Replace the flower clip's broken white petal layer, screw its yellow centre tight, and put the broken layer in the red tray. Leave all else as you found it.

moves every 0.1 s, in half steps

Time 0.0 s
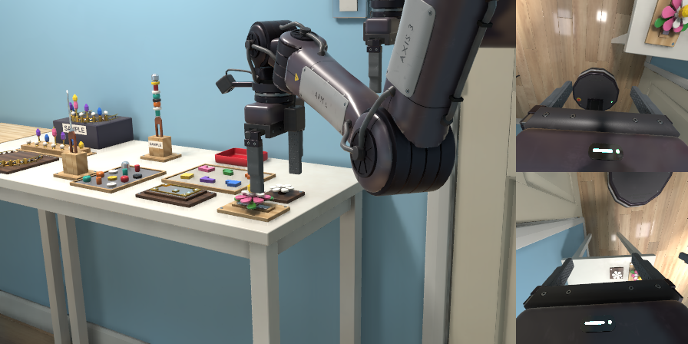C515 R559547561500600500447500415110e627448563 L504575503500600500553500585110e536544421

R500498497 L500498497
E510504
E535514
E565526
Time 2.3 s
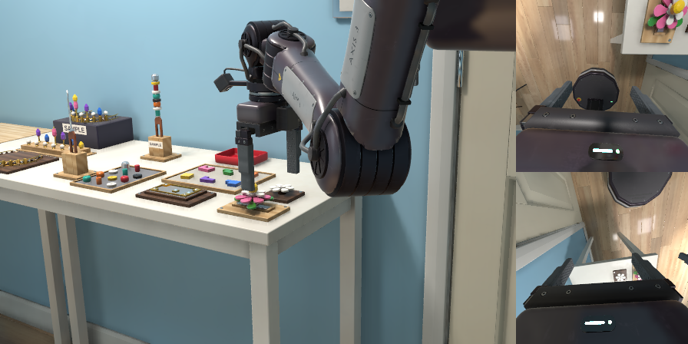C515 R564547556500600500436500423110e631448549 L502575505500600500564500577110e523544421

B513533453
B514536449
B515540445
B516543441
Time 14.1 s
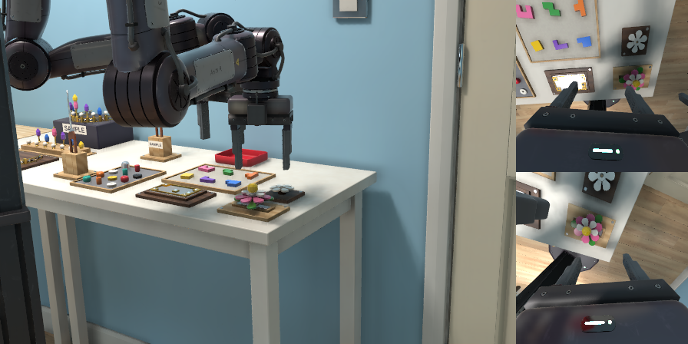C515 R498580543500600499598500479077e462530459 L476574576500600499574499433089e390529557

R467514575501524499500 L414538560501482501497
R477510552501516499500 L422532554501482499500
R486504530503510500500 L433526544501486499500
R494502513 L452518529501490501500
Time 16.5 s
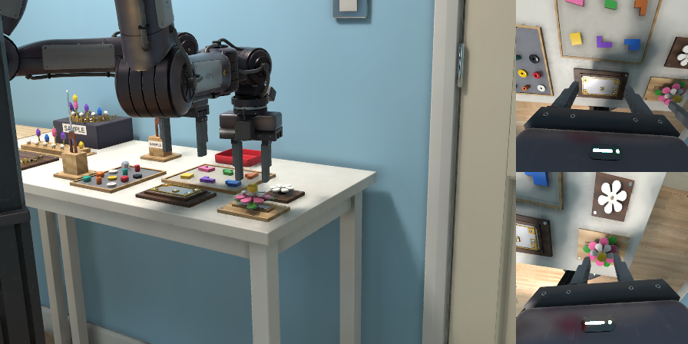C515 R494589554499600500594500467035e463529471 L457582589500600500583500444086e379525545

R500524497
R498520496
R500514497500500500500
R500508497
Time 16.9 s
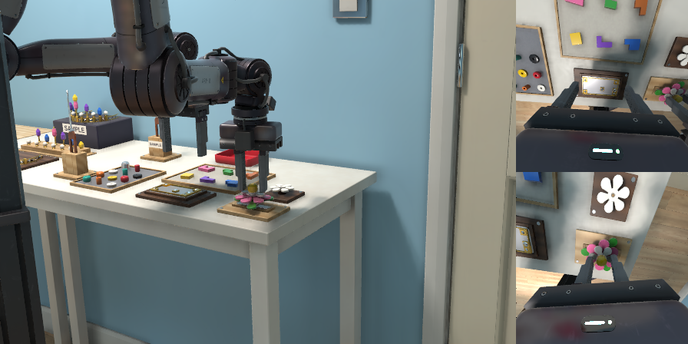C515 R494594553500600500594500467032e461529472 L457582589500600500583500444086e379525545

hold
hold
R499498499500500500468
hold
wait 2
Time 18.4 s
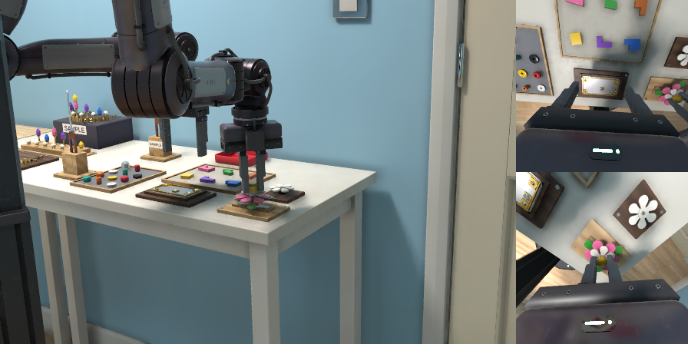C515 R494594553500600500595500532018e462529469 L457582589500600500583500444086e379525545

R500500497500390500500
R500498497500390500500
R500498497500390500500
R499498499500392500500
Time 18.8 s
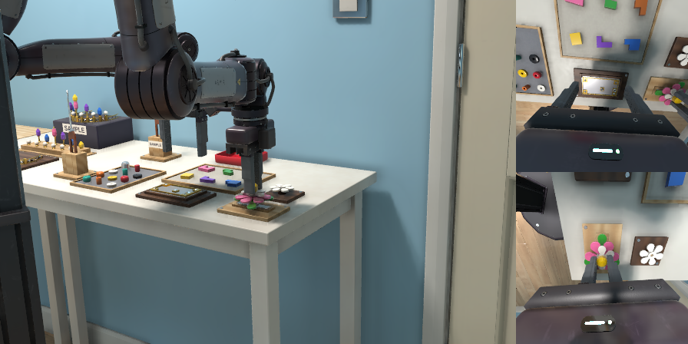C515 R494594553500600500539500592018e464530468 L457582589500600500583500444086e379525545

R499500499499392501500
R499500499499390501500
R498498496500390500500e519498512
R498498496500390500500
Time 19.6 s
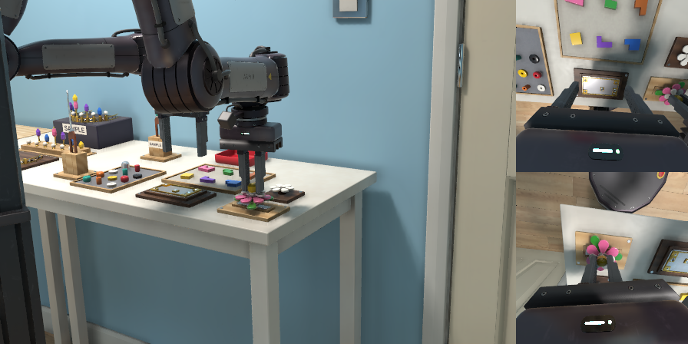C515 R494594554500600501404500528018e472528472 L457582589500600500583500444086e379525545

R498498496497390500500
R500500497500390500500
R500500494500390500500
R500500494499390499500e525490509
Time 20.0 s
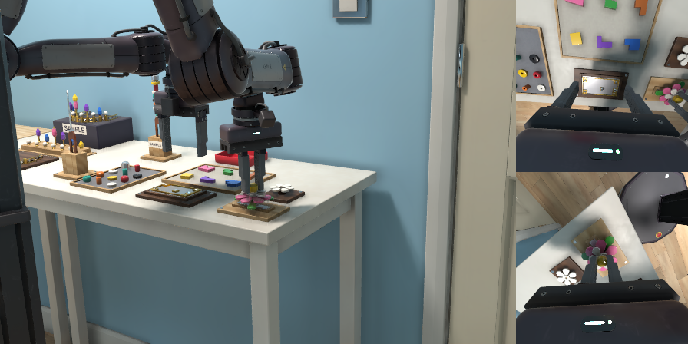C515 R493594554500600501415500447018e481525475 L457582589500600500583500444086e379525545

R501500496499390499500e504496504
R501500496499392499500e497500503
R501500496500390500500e500500503
R501500496500390500500e501500501
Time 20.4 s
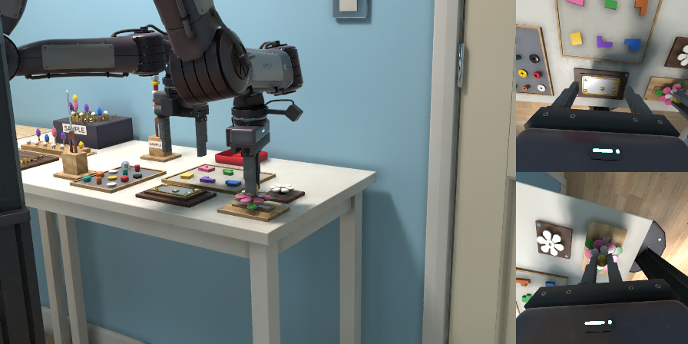C515 R493594553499600500484500401018e481525476 L457582589500600500583500444086e379525545

R501500496499390499500e501498501 L500498497
R501500496499390499500e501498501
R501500496500392500500e504498501
R501500496500392500500e503500500
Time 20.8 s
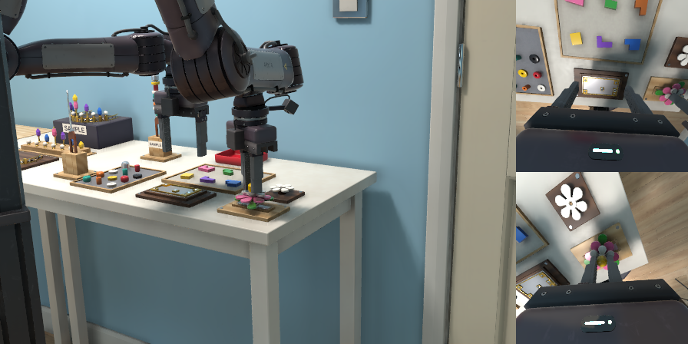C515 R493594553499600500563500422018e482525476 L457582589500600500583500444086e379525545

R500500497501390499500e501500501
R500500497501390499500e503500500
R500498497500394500500e501500501
R500498497500414500500e500498503
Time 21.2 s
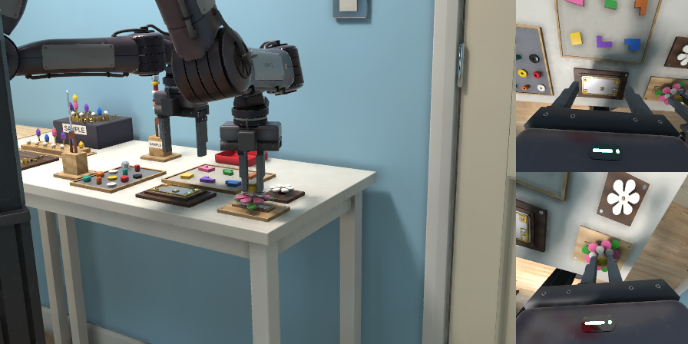C515 R494594553500600500598500483018e482525476 L457582588500600500583500444086e379525545

R500498497500438500513e503498503
R500500497499466499500
hold
hold
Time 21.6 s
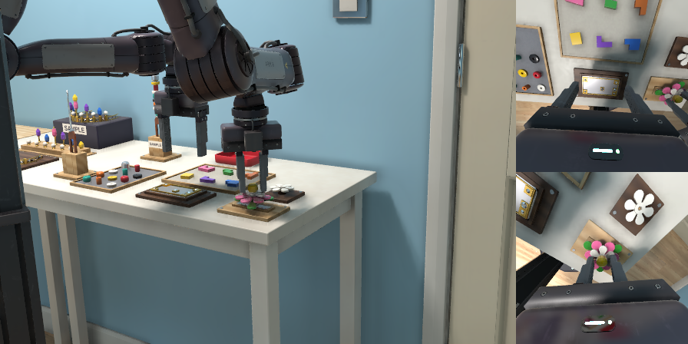C515 R494594553500600499599500513031e483525476 L457582589500600500583500444086e379525545

hold
hold
R499498499501504501500
R499498499501524501500
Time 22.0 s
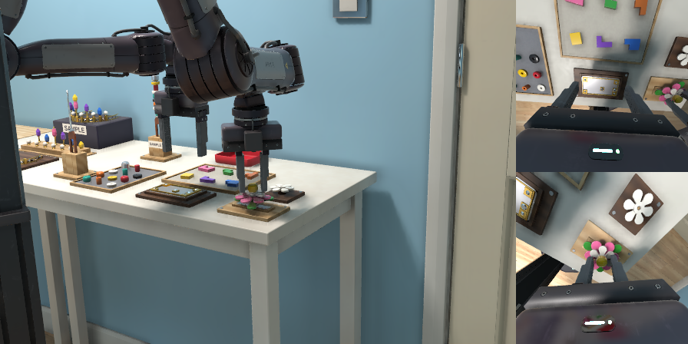C515 R494594553499600500600501509031e483525476 L457582589500600500583500444086e379525545

R499498499500548500500
R499498499501578499500
R499498499501600499500e455514484
R498498496500610500500
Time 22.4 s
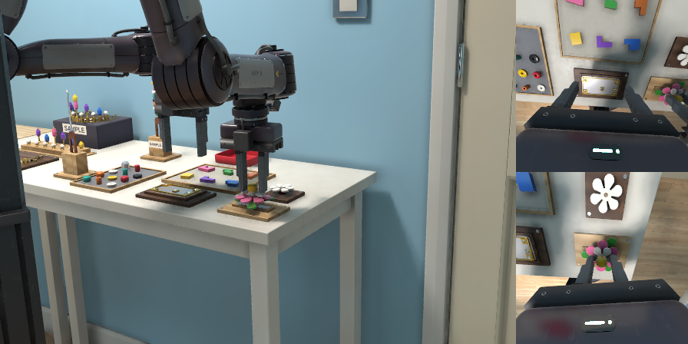C515 R494594553500600500585500448031e475527474 L457582589500600500583500444086e379525545

R500498497500612500500
R501500499500610500500
R499500499500610500500
R499498499499610499500
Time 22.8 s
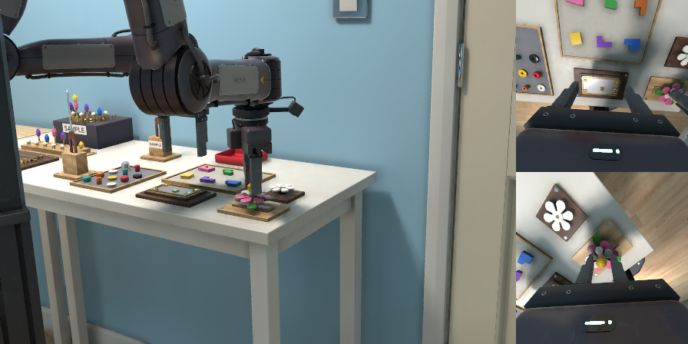C515 R494594553499600500517500401031e468529471 L457582589500600500583500444086e379525545

R499498499500610497500
R500498497501610499500
R500500497500610500500
R499500499500612500500
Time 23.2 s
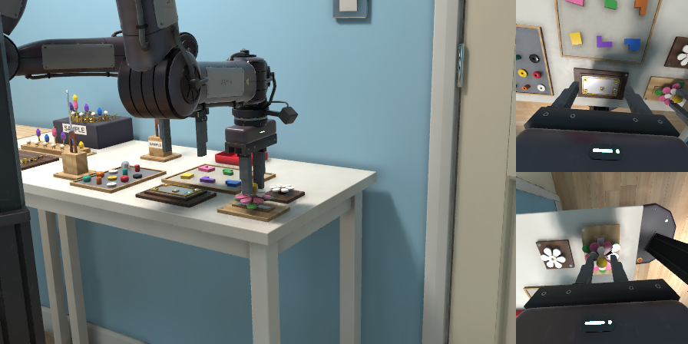C515 R494594553500600500437500422031e465529469 L457582588500600500583500444086e379525545

R499498499500612500500
R500498497500610500500
R500498497500610500500
R499500499499610499500
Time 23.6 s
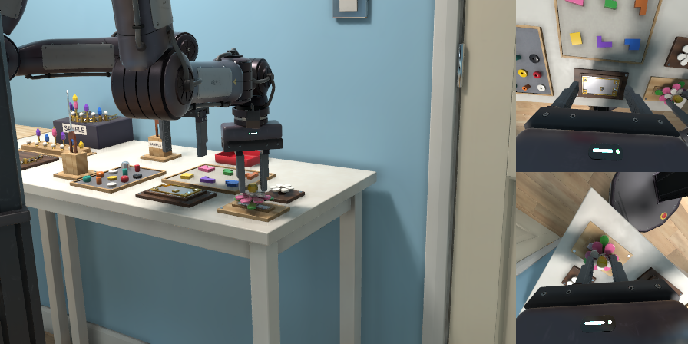C515 R494594553499600500400499496031e463530468 L457582589500600500583500444086e379525545

R499500499499612499500
R501498499501610499500
R501498499501610499500
R499498499500610500500e491496527
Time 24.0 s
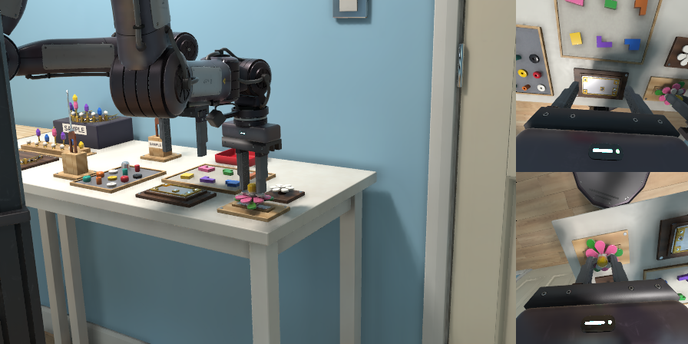C515 R494594553500600500431500572031e462529471 L457582589500600500583500444086e379525545

R500498497500612500500
R499498499500612500500e498496514
R500500497500610500500e503500500
R501498496500610500500e503500500
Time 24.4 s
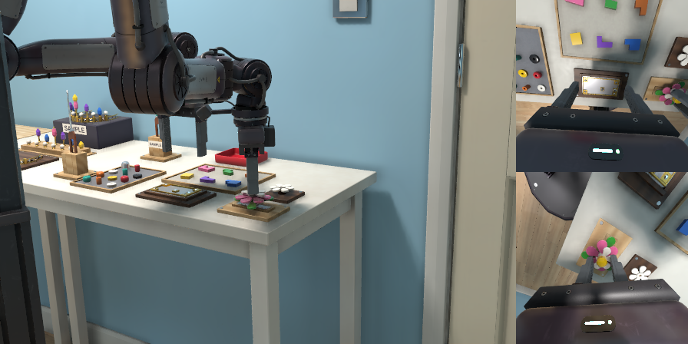C515 R494594553500600500508500600031e461529474 L457583589500600500583500444086e379525545

R500498497500612500500e501500501
R499498499500612500500e500498500
R497500497500612500500e499500501
R500500497500612500500e499500501
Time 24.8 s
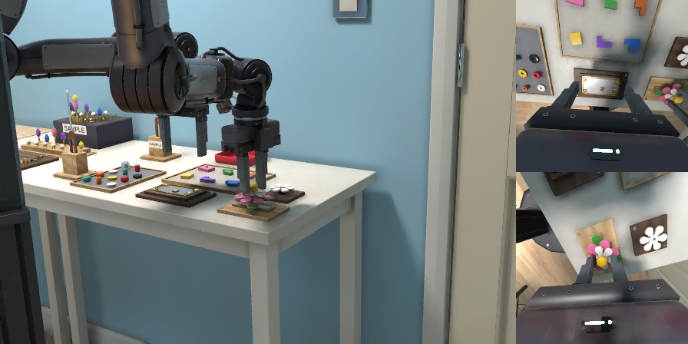C515 R494594553500600500581500559031e461529474 L457583589500600500583500444086e379525545

R499498499500612500500e499500501
R500498497501612499500e499500501
R499498499501608499500e499500501
R499498499500588500500e499500501
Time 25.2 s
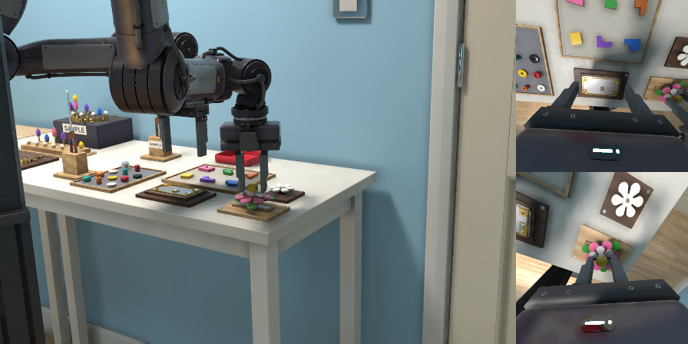C515 R494593553500600500598500482031e461529474 L457582589500600500583500444086e379525545

R500498497500564500469
R500500497500534500500e501500499
hold
hold
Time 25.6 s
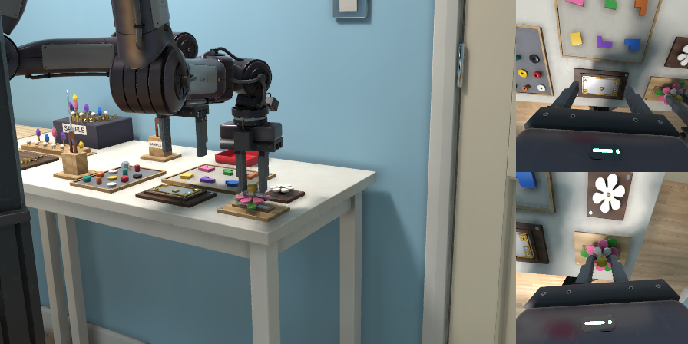C515 R494594553500600500592500461024e461529474 L457582589500600500583500444086e379525545

hold
hold
hold
hold
R500498497500476500500
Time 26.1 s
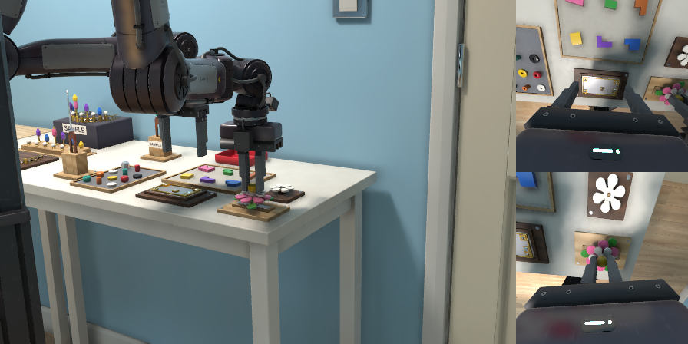C515 R494594553500600500593500463018e461529474 L457582589500600500583500444086e379525545

R500498497500450500500
R500498497501422501500
R500500497501400501500
R499498499500390500500
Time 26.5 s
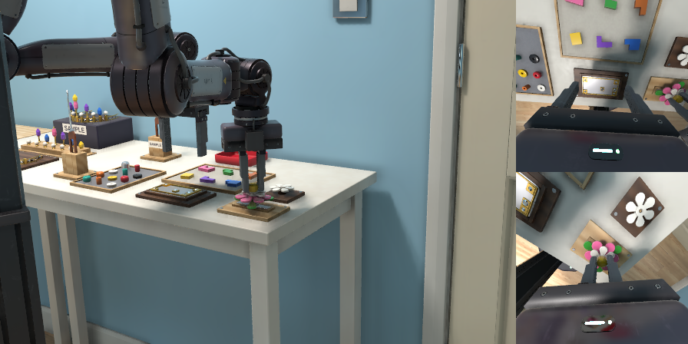C515 R494594553500600500596500527018e462529471 L457582589500600500583500444086e379525545

R500498497500388500500
R498498496500390500500
R498498496500390500500
R498500496500388500500
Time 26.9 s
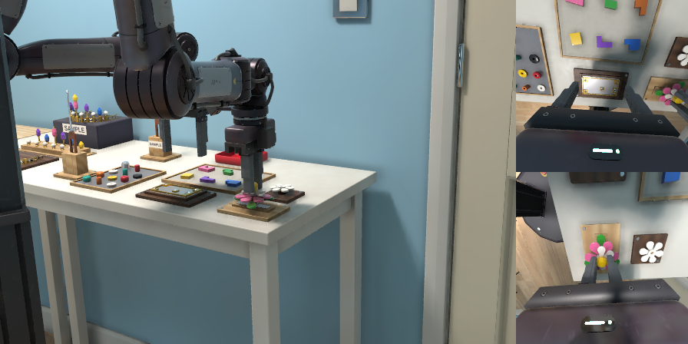C515 R494593554500600500543499590018e463529468 L457582589500600500583500444086e379525545

R498500496499388501500
R498500496499390501500
R498500496499390499500
R498498496499388499500
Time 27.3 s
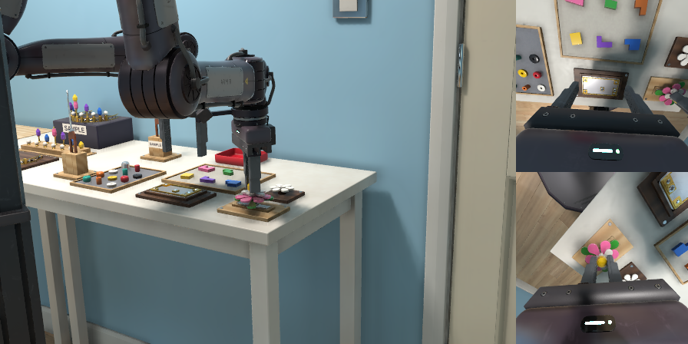C515 R494593554500600501460500592018e465529468 L457582589500600500583500444086e379525545

R500498494497390500500
R501498496497390500500e524496519
R501498496499390499500
R501498496499390499500
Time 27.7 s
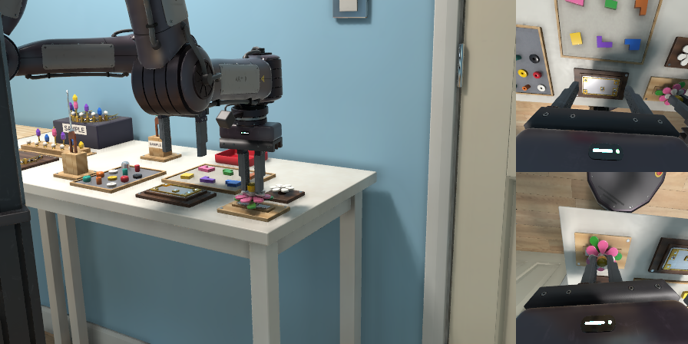C515 R493593554500600501405500531018e469529471 L457582589500600500583500444086e379525545

R501500496499388499500
R501500496499390499500
R501500496500390500500
R501500496500390500500
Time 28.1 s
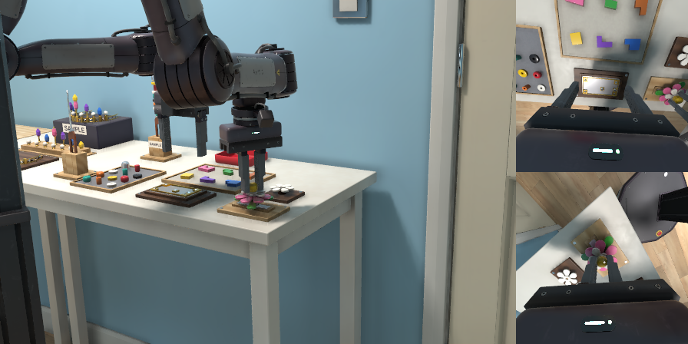C515 R493593553500600501414500449018e476527474 L457582589500600500583500444086e379525545

R501500496499390499500e535488515
R500498497499388499500e518492510
R500498497499388499500e504498504
R500498497500390500500e501500501
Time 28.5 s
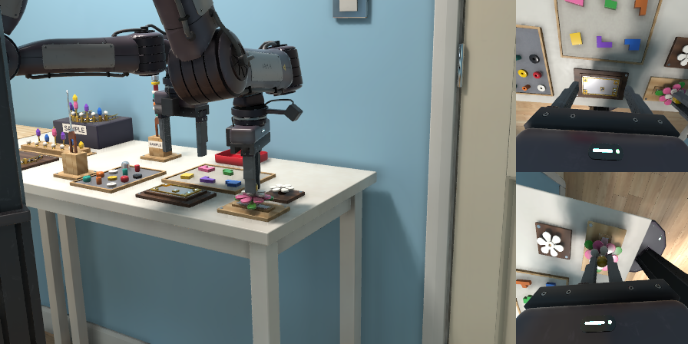C515 R493593553500600500481500402018e481525476 L457582589500600500583500444086e379525545

R500498497500390500500e501500501
R500500497500388500500e503498503
R500500497500388500500e499500501
R500500497500388500500e501500501
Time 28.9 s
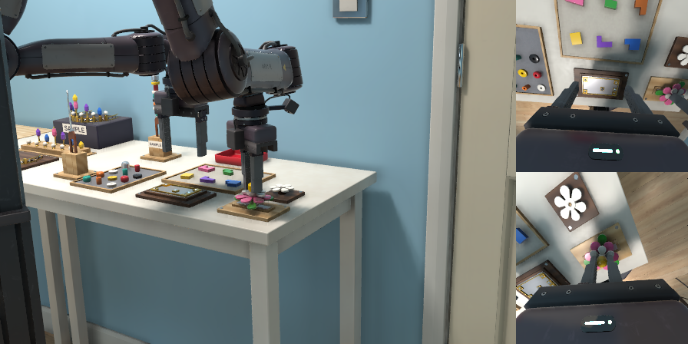C515 R494593553500600500561500421018e481525476 L457582589500600500583500444086e379525545

R500498497500388500500e504498501
R500498497500388500500e503498503
R500500497500392500500e503500503
R500500497500412500500e500500503
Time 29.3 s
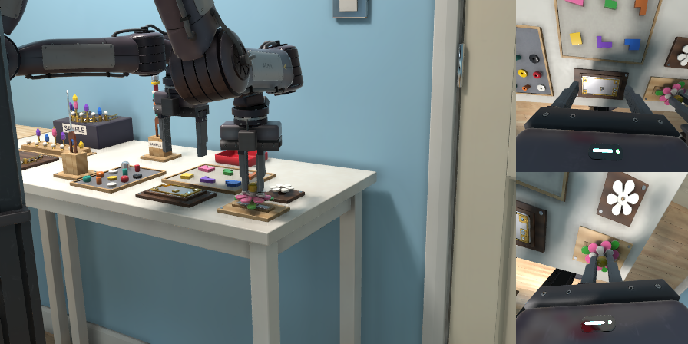C515 R494593553500600500598500483018e481525476 L457583589500600500583500444086e379525545

R498498496500436500513
R498498496500466500500
hold
hold
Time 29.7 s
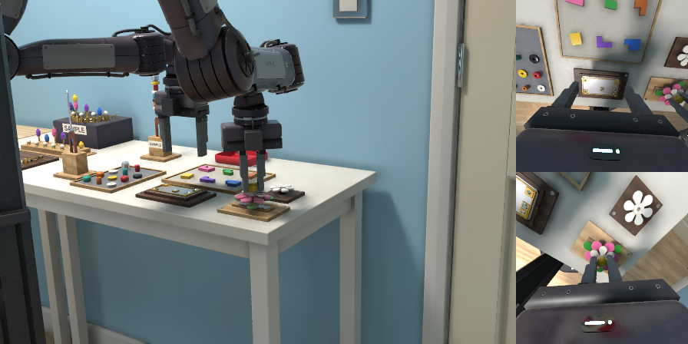C515 R494593553500600500599500513025e483525476 L457583589500600500583500444086e379525545

hold
hold
R500498500500504500500
R500498500500522500500
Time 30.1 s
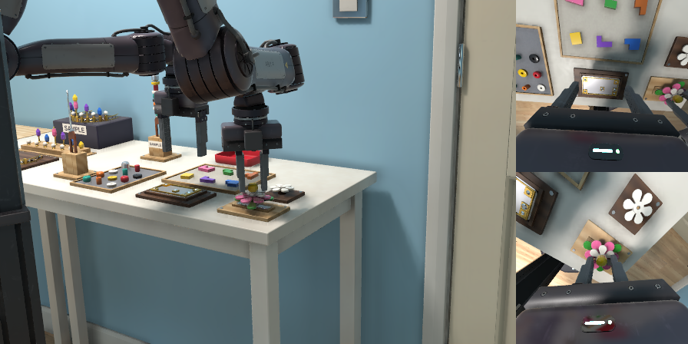C515 R494593553500600500600500509031e483525476 L457582588500600500583500444086e379525545

R499500499500548500500
R499500499500578500500e461512489
R499498499500600500500
R497498497500608500500
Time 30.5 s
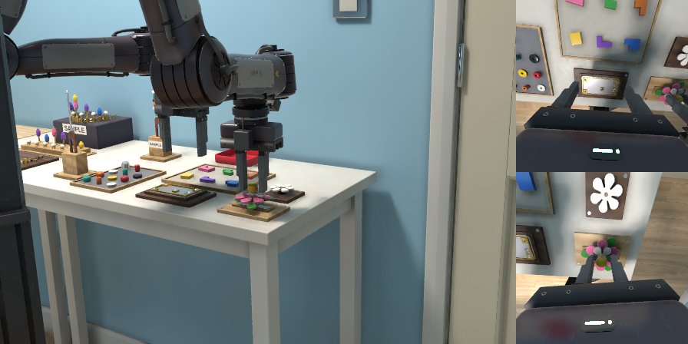C515 R494593553499600500586500449031e475527474 L457582588500600500583500444086e379525545

R499498499501608499500
R500500497501608499500
R500500497500608500500
R500498497500608500500
